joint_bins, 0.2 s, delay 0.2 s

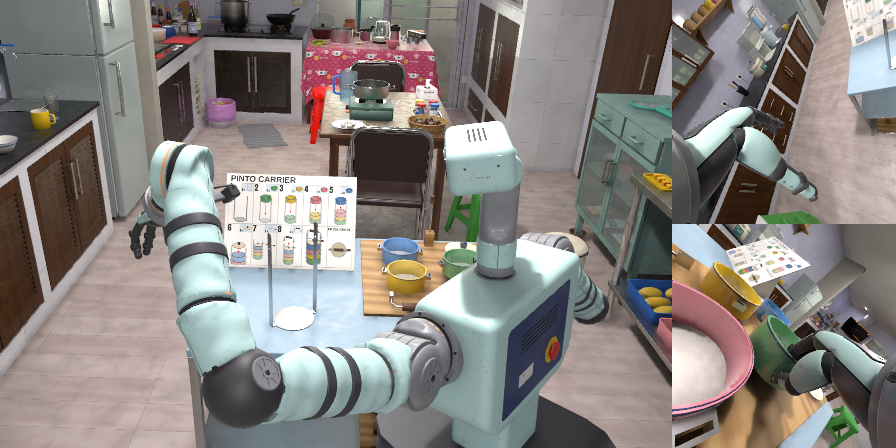R joints -11 46 35 80 95 -53 -29, 369 -647 65, 34 -3 -94, 93 -9 35, 0, tips 13 34 103, 20 44 105, 6 45 105. L joints -8 110 56 98 141 -112 59, 373 418 520, 0 0 -100, -100 0 0, 81, tips 13 10 103, 18 -89 104, 3 -90 105. Torso joints 280. Base. Camera -370 864 988, 59 -68 -43, -74 -67 3

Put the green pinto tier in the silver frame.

124 134 131 134 129 125 138 0 128 128 128 128 128 128 128 128 128 128 128 128 128 128 128 128 255 128 128 128 128 128 128 128 128 128 128 128 128 128
